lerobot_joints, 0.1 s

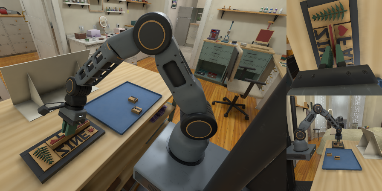R joints -23 29 107 37 40 84, 468 256 907, -1 43 -91, 100 2 0, 13. Torso joints 473. Base. Camera 29 413 1351, 45 -71 -55, -81 -58 8
{"j1.pos": -23.3, "j2.pos": 29.1, "j3.pos": 106.6, "j4.pos": 37.3, "j5.pos": 40.4, "j6.pos": 84.0, "grip.pos": 13, "t1.pos": 472.6, "forward.pos": 0.0, "left.pos": 0.0, "turn_left.pos": 0.0}

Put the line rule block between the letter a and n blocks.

{"j1.pos": -23.2, "j2.pos": 29.1, "j3.pos": 106.9, "j4.pos": 38.1, "j5.pos": 40.1, "j6.pos": 83.5, "grip.pos": 0, "t1.pos": 472.6, "forward.pos": 0.1, "left.pos": 0.0, "turn_left.pos": 0.0}
